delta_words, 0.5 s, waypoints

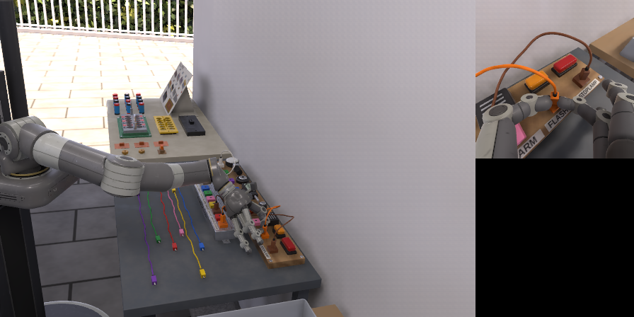R 136 814 1281, 71 62 -34, -43 0 -90, 7, tips 0 -17 157, 30 95 175, 0 14 159, -30 96 175. Base. Camera 863, 2 39 92, 100 -6 0

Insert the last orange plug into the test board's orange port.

R up 2 tipaway 0 open 6t500496500i500500500m500504500r500501500 B500500500
